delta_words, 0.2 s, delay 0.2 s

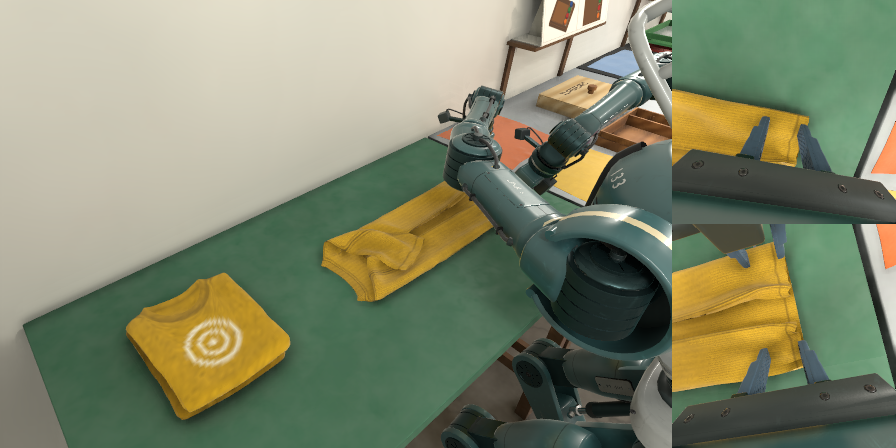R 398 611 873, -28 91 32, 76 1 65, 40. L 305 611 979, -11 98 14, 77 0 64, 40. Base. Camera 638, -1 62 79, 100 1 0

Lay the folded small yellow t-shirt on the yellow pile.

R down 6 L down 6 B500500500
